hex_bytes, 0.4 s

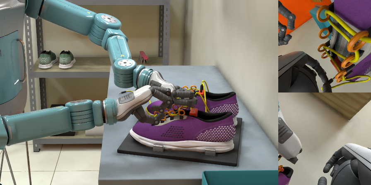R 78 405 1086, 84 51 18, 53 -85 -6, 4, tips 17 33 106, 18 61 108, 7 44 74. L 164 404 1206, 98 16 13, -13 0 99, 0, tips 19 -36 107, 21 -52 108, 7 -45 62. Base. Camera 555, 0 31 95, 100 -1 0

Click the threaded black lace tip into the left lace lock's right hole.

800800800800800800F4880080080080080080080080080085E80380F7E67C57F7FF8800800800800800800800800800800800800
